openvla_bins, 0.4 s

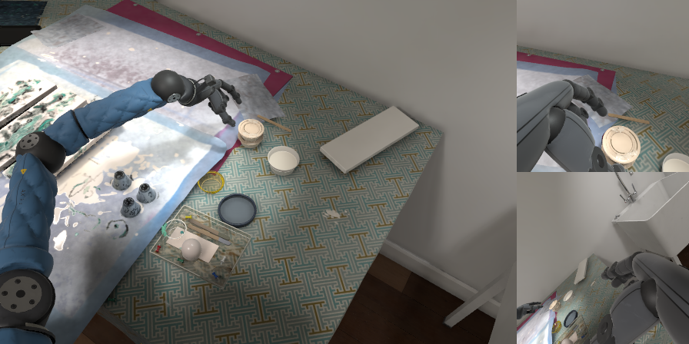R -50 362 525, -33 -57 76, 94 -14 31, 96, tips 17 -13 122, 29 106 124, 6 107 125, -18 107 121. L -66 -158 1138, 59 58 56, -7 72 -69, 44, tips 17 -5 122, 27 -88 123, 6 -43 73, -13 -41 65. Camera 921, 6 -62 -78

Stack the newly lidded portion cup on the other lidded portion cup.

128 128 128 128 128 128 255 128 128 128 128 128 128 128 128 128 128 128 128 101 127 102 126 144 116 121 128 128 128 128 127 128 128 128 128 128 128 129
